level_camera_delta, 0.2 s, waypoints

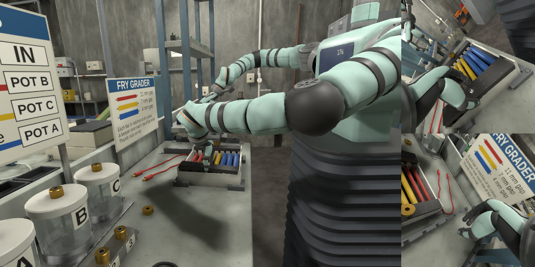R 20 187 958, 0 100 0, -99 0 -14, 16, tips 13 25 105, 18 53 105, 3 54 105. L 13 283 649, 0 100 0, -22 0 -98, 32, tips 12 -17 104, 18 -61 105, 3 -61 105. Base. Camera 1229, -1 26 97, 100 4 0

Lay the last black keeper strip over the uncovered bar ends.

R500500499500500500501t500500500m500500500 L500504500501499501486t500490498i500506499m500503499 B500500500
